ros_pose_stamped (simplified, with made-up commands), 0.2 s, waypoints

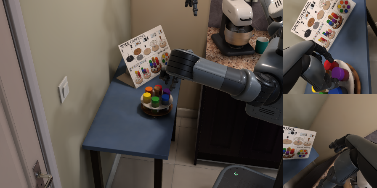R 532 -220 422, 0 0 -100, 64 -77 0, 96, tips 17 -13 122, 29 106 123, 6 107 125, -18 107 121. L 521 31 128, 12 16 -98, -85 53 -1, 26, tips 16 -17 123, 26 -76 125, 6 -43 75, -13 -40 66. Camera -72 1255 1059, 42 -69 -59, -86 -51 -1
right_pose: {position: {x: 0.5322, y: -0.2199, z: 0.4221}, orientation: {x: -0.939, y: -0.343, z: 0.001, w: 0.001}}
right_gripper: {position: 0.0960}
right_thumb: {thumb_x: 0.0168, thumb_y: -0.0127, thumb_z: 0.1219}
right_index: {index_x: 0.0291, index_y: 0.1060, index_z: 0.1235}
right_middle: {middle_x: 0.0056, middle_y: 0.1070, middle_z: 0.1246}
right_ring: {ring_x: -0.0180, ring_y: 0.1068, ring_z: 0.1211}
left_pose: {position: {x: 0.5206, y: 0.0309, z: 0.1278}, orientation: {x: -0.483, y: 0.870, z: 0.042, w: 0.091}}
left_gripper: {position: 0.0259}
left_thumb: {thumb_x: 0.0163, thumb_y: -0.0171, thumb_z: 0.1234}
left_index: {index_x: 0.0261, index_y: -0.0756, index_z: 0.1251}
left_middle: {middle_x: 0.0056, middle_y: -0.0434, middle_z: 0.0746}
left_ring: {ring_x: -0.0131, ring_y: -0.0399, ring_z: 0.0663}

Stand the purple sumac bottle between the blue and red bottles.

right_pose: {position: {x: 0.5318, y: -0.2200, z: 0.4223}, orientation: {x: -0.939, y: -0.343, z: 0.001, w: 0.001}}
left_pose: {position: {x: 0.5074, y: 0.0148, z: 0.1728}, orientation: {x: -0.483, y: 0.870, z: 0.043, w: 0.091}}
left_gripper: {position: 0.0256}
left_thumb: {thumb_x: 0.0162, thumb_y: -0.0169, thumb_z: 0.1234}
left_index: {index_x: 0.0266, index_y: -0.0762, index_z: 0.1251}
left_middle: {middle_x: 0.0056, middle_y: -0.0438, middle_z: 0.0741}
left_ring: {ring_x: -0.0132, ring_y: -0.0399, ring_z: 0.0661}
